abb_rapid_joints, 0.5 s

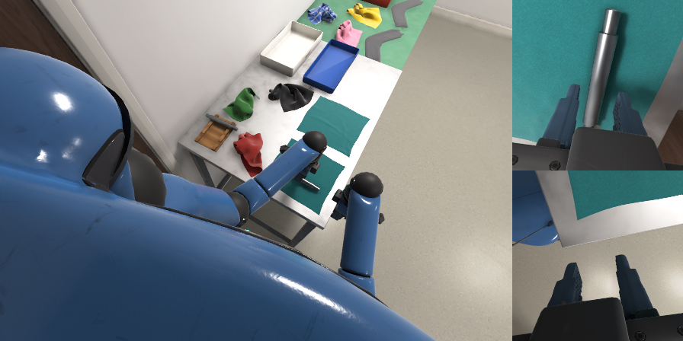R joints -18 1 104 0 -106 -68, 424 -104 83, 0 0 -100, 100 -6 0, 40. L joints -19 14 82 0 -96 -74, 501 68 53, 0 0 -100, -100 6 0, 40. Torso joints 806. Base. Head 30 64. Camera 84 31 861, 38 22 -90, 50 -87 0
T_ROB_R: MoveAbsJ [-18.0,1.4,103.9,-0.1,-105.5,-68.4], vmax, fine, tool0;
T_ROB_R: g_MoveTo 40.0;
T_ROB_L: MoveAbsJ [-19.2,14.5,81.9,0.3,-96.3,-74.2], vmax, fine, tool0;
T_ROB_L: g_MoveTo 39.7;
Set_torso [806.0];
Set_base [0.0,0.0,0.0];
Set_head [30.0,63.8];

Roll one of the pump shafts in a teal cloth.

T_ROB_R: MoveAbsJ [-24.2,4.9,98.3,0.0,-103.4,-62.2], vmax, fine, tool0;
T_ROB_R: g_MoveTo 50.0;
T_ROB_L: MoveAbsJ [-17.0,11.3,87.8,0.3,-99.1,-76.4], vmax, fine, tool0;
